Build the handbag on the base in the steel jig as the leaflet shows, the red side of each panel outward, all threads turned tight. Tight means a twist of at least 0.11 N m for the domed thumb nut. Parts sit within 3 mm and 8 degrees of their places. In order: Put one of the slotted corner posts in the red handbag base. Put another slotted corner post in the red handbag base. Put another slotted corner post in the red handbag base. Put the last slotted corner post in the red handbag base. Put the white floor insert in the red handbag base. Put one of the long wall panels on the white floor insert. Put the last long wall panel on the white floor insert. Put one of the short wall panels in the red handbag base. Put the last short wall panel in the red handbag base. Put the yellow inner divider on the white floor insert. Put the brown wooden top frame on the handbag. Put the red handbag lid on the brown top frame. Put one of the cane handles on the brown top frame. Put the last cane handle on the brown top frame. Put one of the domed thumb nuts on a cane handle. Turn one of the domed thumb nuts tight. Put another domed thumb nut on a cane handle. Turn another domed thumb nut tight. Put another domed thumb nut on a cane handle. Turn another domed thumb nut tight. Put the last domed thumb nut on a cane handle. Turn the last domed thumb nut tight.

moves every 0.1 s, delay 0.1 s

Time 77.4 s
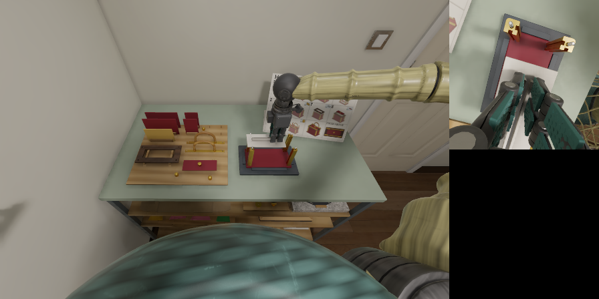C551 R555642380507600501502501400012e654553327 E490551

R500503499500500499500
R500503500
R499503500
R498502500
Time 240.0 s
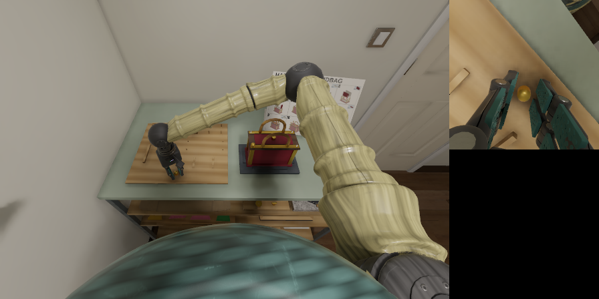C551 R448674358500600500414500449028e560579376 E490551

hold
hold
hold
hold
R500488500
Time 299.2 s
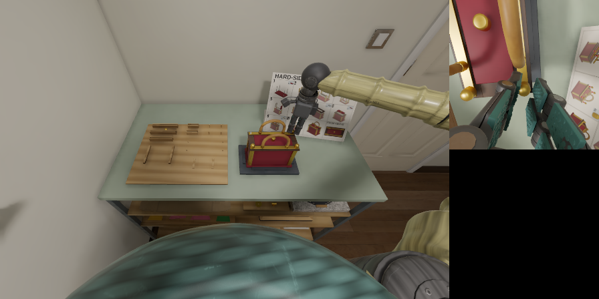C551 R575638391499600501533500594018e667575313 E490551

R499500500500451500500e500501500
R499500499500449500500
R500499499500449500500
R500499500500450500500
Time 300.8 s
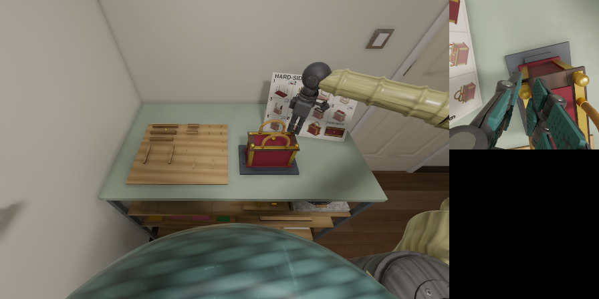C551 R576638391499600501460500408018e667575313 E490551

R499500500500450500500
R499500500500450500500
R499499500500449500500
R499499500500449500500e501502500
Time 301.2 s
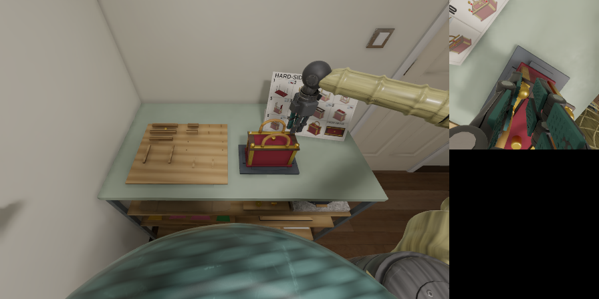C551 R575638390499600500536501407018e667574313 E490551

R499499500500449500500
R500501500500449500500
R500500500500450500500
R499499499500449500500
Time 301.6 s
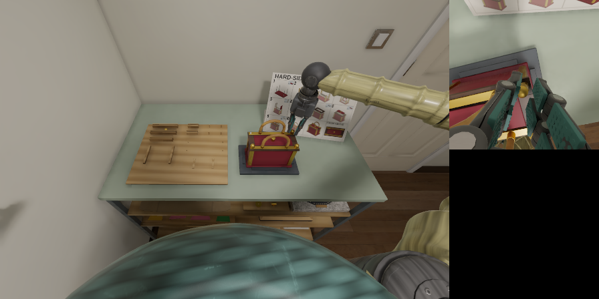C551 R575639391499600500591501459018e667575313 E490551

R499499499500449500500e501501499
R499500500500450500500
R500500500500450500500
R499500500501454500500e500502500
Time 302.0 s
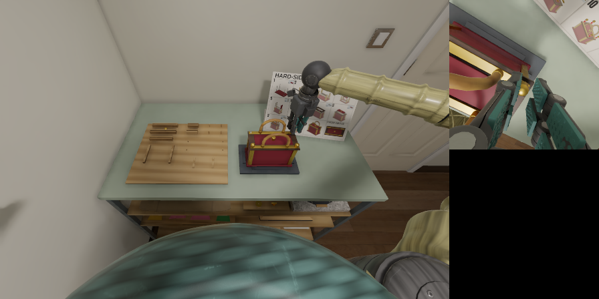C551 R575638391499600500594501534018e667574313 E490551

R498505499500471500500
R497509499500488500500
R497506500500498500500
R499502500500508500482
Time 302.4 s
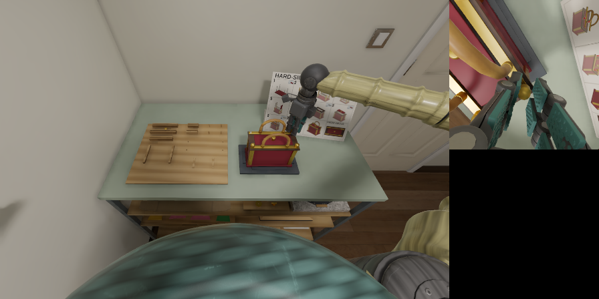C551 R575640390499600500575500566018e667575313 E490551

R500500499500527500500
R500499499500543500500
R499499500500549500500
R499499500500550500500e501503500
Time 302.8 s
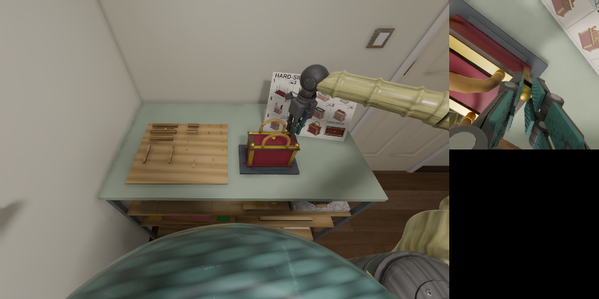C551 R575640390499600500597501525013e667575313 E490551

R499499500500551500500
R499499499500551500500
R499499499500551499500
R499499499500550500500
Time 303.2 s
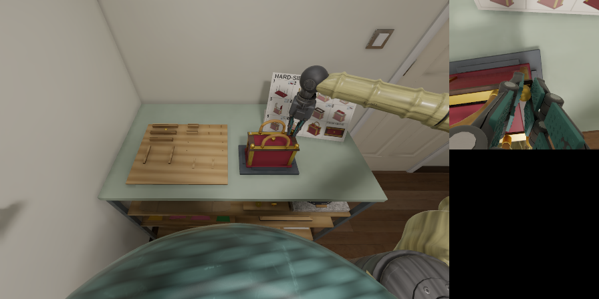C551 R575641390499600501587501450013e667576313 E490551

R499499500500550500500e500501500
R499499499500551500500
R499499499500551500500
R499500500500551500500e501502500
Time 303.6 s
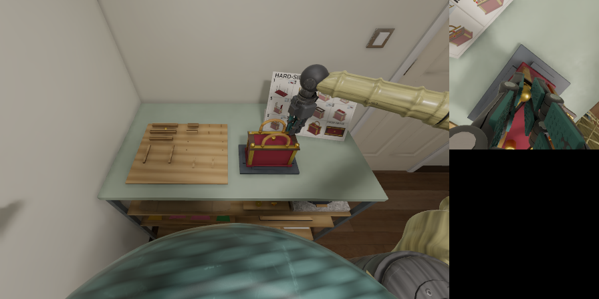C551 R575640390499600501527501404013e667575313 E490551

R499500499500551500500
R499500499500550500500
R499500500500550500500
R499500500500551500500
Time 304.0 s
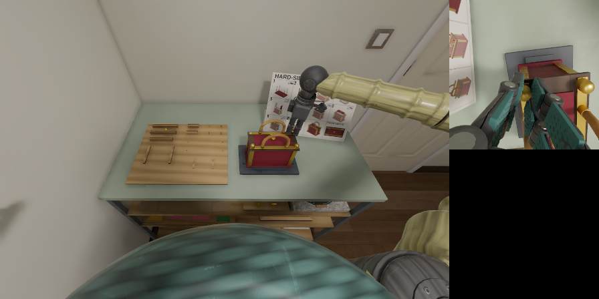C551 R575641390499600501452500412013e667576313 E490551

R499500499500551500500e500502500
R499500499500550500500
R500500499500550500500
R499500500500551500500
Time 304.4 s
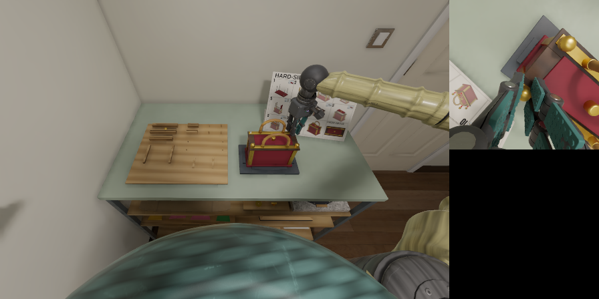C551 R575641390499600501404500470013e667575313 E490551

R499500500500551500500e501503500
R499500500500550500500
R500500499500551500500
R499500499500551500500
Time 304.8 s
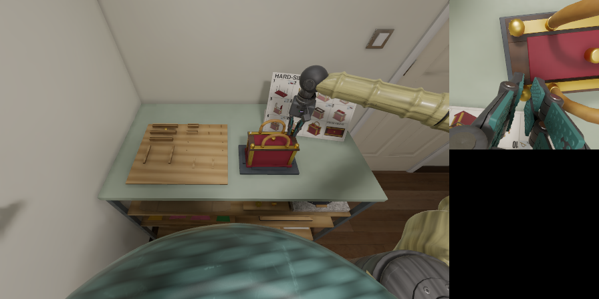C551 R575641391499600501411499546013e667576313 E490551

R499500500500551500500
R499500500500551500500e501503500
R499500500500550500500
R500500499500550500500
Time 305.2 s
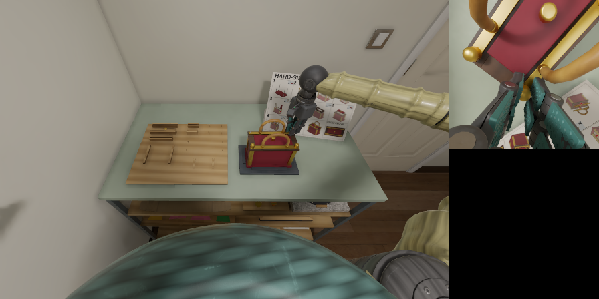C551 R575641391499600501469499595013e667576314 E490551

R500500499500551500500
R499500500500544500510
R499500500500525500505
hold
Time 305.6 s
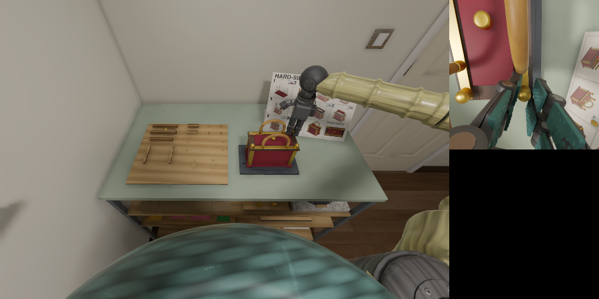C551 R575641391499600501536500593022e667576314 E490551

hold
hold
hold
R501494499500501500500
R502489499500498500500
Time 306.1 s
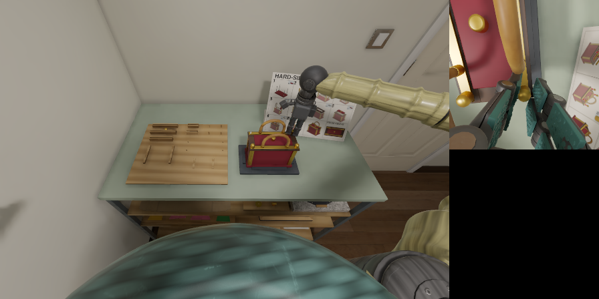C551 R575641391499600501538500593018e667576314 E490551

R502491500500480500500e501500498
R500497500500460500500e500503500
R499499500500451500500
R499499500500449500500
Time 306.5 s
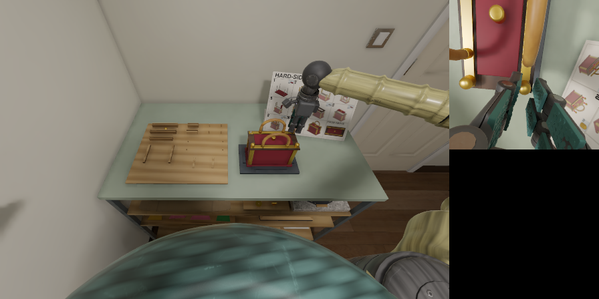C551 R576637391499600501509499600018e667575313 E490551

R499499499500449500500
R499499499500449500500e501501499
R500500500500449500500
R500500500500449500500
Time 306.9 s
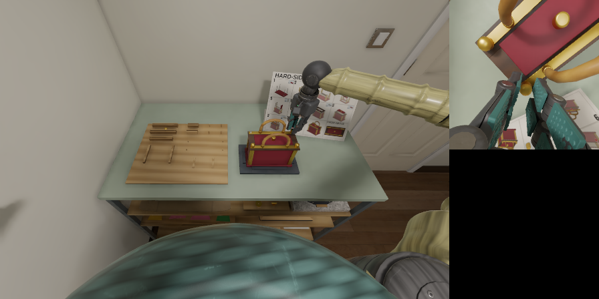C551 R575637390499600501436499577018e667574313 E490551

R499499500500450500500
R499500499500450500500
R499500500500449500500e501504500
R500499500500449500500
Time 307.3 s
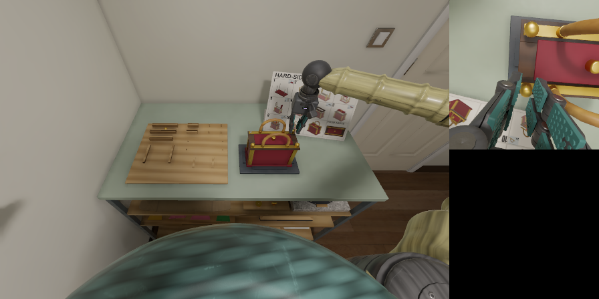C551 R575637390499600500401499511018e667573313 E490551

R500500500500450500500
R499500500501449501500
R499499499500449501500e501503499
R499499499500449500500
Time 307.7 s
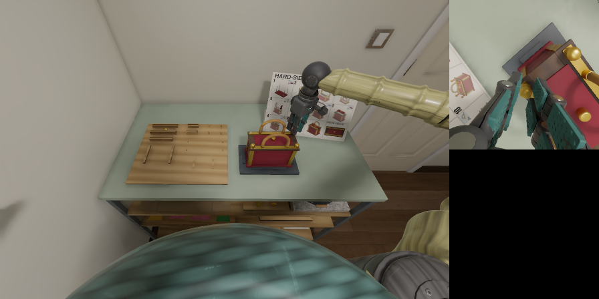C551 R575638391499600501422499438018e667575313 E490551

R499500500500449500500
R499500500500449500500
R499500499500450500500
R500499499500450500500e500502500
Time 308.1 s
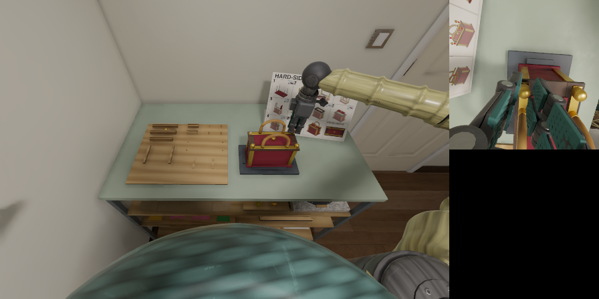C551 R575638390499600500489500401018e667575313 E490551

R500499500500449500500
R499500500500449500500
R499499500500449500500
R499499500500449500500
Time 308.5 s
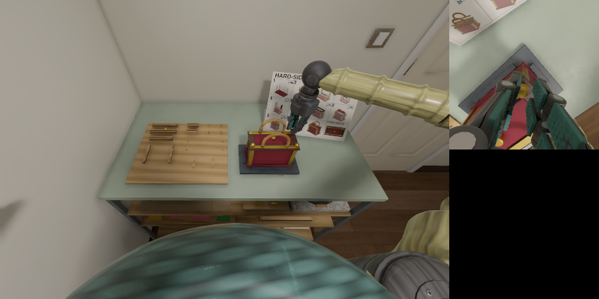C551 R575638390499600500561501421018e667575313 E490551

R499499500500450500500e501503500
R500500500500450500500
R500501499500449500500
R499499499500449500500
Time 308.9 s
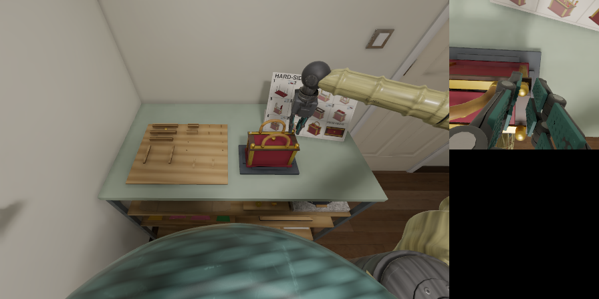C551 R575638391499600500599501486018e667576313 E490551

R499499500500450500500
R499501500500454500500e500502500
R498506500500471500500
R497508499500488500500
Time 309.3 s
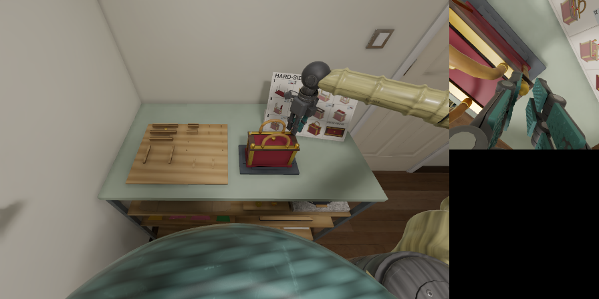C551 R576638391500600500582500558018e667574313 E490551

R498505500500499500500
R499502500500508500482
R499500500501526500500
R499499499501543500500
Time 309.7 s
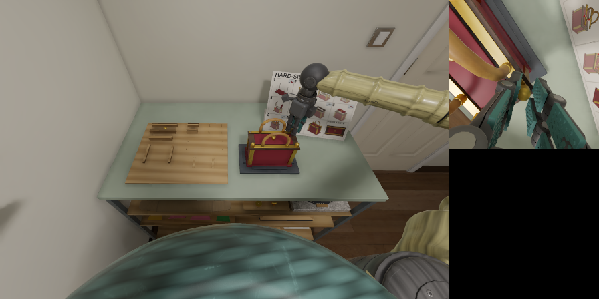C551 R575640391500600500578500562018e667575314 E490551

R499499499500550500500e501503500
R499499499500550500500
R499499500500550500500
R499499500500551500500
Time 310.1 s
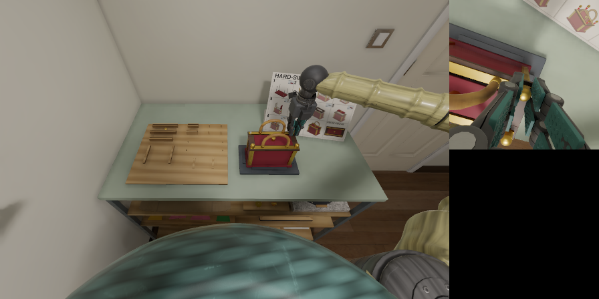C551 R575641390499600501600501497013e667576313 E490551

R499499500500551500500
R500499499500551500500e501503499
R500499499500550500500
R499499499500551500500
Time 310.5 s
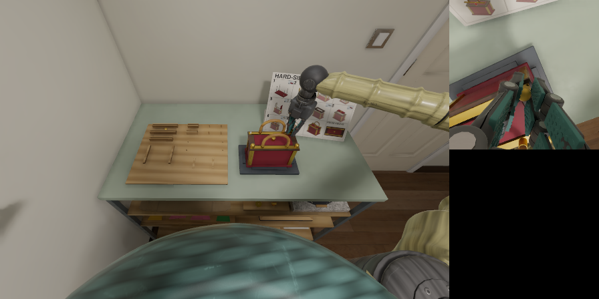C551 R575641390499600501569501427013e667576313 E490551

R499500500500551500500
R499500500500550500500
R499500500500550500500e501501499
R499500499500551500500
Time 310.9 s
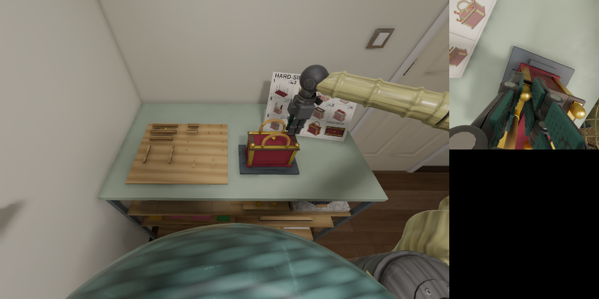C551 R575641391499600501498501400013e667575314 E490551

R499500499500551500500
R499500499500551500500e501502500
R499500499500550500500
R499500500500550500500
